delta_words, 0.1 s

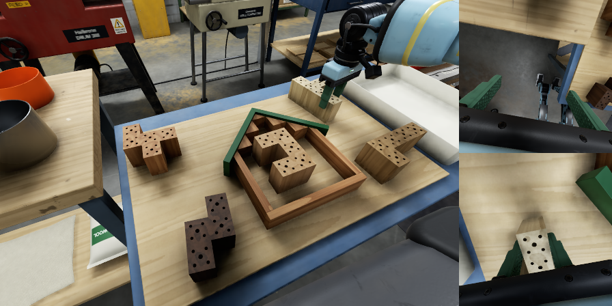R 297 367 528, 0 100 0, -84 0 -55, 40. L -349 189 88, 0 100 0, 94 0 35, 110. Base. Head -20 49. Camera 1218, 0 75 66, 100 0 0

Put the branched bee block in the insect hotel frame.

R up 12 close 10 L right 0
